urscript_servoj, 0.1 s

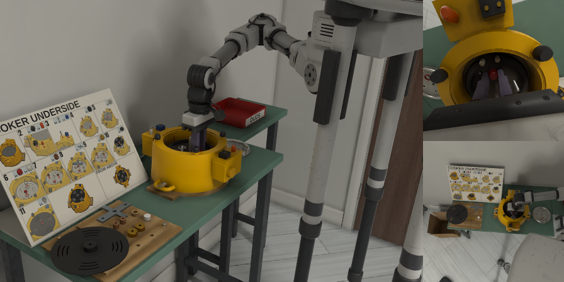R joints 22 100 -100 133 -89 76 -85, 493 239 867, 0 0 -100, -27 96 0, 21. Torso joints 642. Base. Camera -462 1044 1447, 68 -61 -41, -65 -76 4
servoj([0.3779, 1.7422, -1.7484, 2.3249, -1.5611, 1.3269, -1.4825])
rq_move(207)
set_torso([0.642])
set_base([0.000, 0.000, 0.0000])

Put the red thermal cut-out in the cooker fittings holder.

rq_move(255)
set_base([0.000, 0.000, -0.0001])
